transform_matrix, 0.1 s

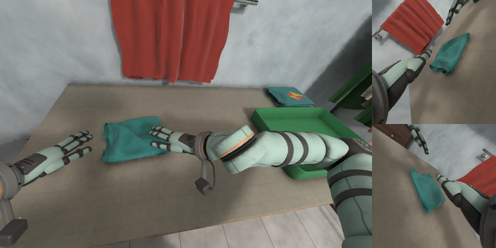R 496 -116 807, 20 13 -97, 82 52 24, 25, tips 47 87 62, 22 121 81, 3 129 86. L 516 126 803, 23 -14 -96, -82 51 -27, 25, tips 47 -87 62, 22 -120 82, 4 -129 85. Base. Head -21 24. Camera 279 -32 1162, 64 -32 -70, -33 -94 13
right matrix: -0.535 0.821 0.201 0.496 0.845 0.520 0.126 -0.116 -0.001 0.237 -0.971 0.807; gripper: 0.025; thumb: 0.047 0.087 0.062; index: 0.022 0.121 0.081; middle: 0.003 0.129 0.086
left matrix: -0.527 -0.819 0.227 0.516 -0.850 0.509 -0.137 0.126 -0.004 -0.265 -0.964 0.803; gripper: 0.025; thumb: 0.047 -0.087 0.062; index: 0.022 -0.120 0.082; middle: 0.004 -0.129 0.085
base: 0.000 0.000 0.000
head: -0.359 0.422

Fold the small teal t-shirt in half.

right matrix: -0.512 0.830 0.221 0.502 0.859 0.495 0.133 -0.126 0.001 0.257 -0.966 0.796; thumb: 0.047 0.087 0.063; index: 0.023 0.120 0.082
left matrix: -0.504 -0.829 0.240 0.517 -0.863 0.485 -0.140 0.114 -0.001 -0.278 -0.961 0.794; thumb: 0.048 -0.087 0.063; index: 0.022 -0.120 0.081
